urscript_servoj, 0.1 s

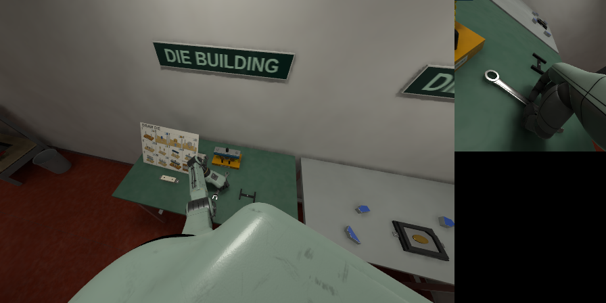R joints 41 28 47 -33 -103 130, 353 -400 1, -11 -2 -99, -98 -18 11, 4, tips 23 39 129, 24 70 131, 8 54 77, -13 51 69. Torso joints 816. Base. Head -56 52. Camera 72 -62 940, 35 -51 -79, -83 -56 0
servoj([0.7079, 0.4932, 0.8123, -0.5781, -1.7987, 2.2607])
rq_move(247)
set_thumb([0.023, 0.039, 0.129])
set_index([0.024, 0.070, 0.131])
set_middle([0.008, 0.054, 0.077])
set_ring([-0.013, 0.051, 0.069])
set_torso([0.816])
set_base([0.000, 0.000, 0.0000])
set_head([-0.9738, 0.9085])

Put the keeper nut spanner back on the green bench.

servoj([0.7081, 0.4942, 0.8102, -0.5778, -1.7981, 2.2606])
rq_move(255)
set_thumb([0.023, 0.041, 0.128])
set_index([0.025, 0.068, 0.130])
set_middle([0.008, 0.053, 0.078])
set_base([0.000, 0.000, 0.0002])
set_head([-0.9727, 0.9086])
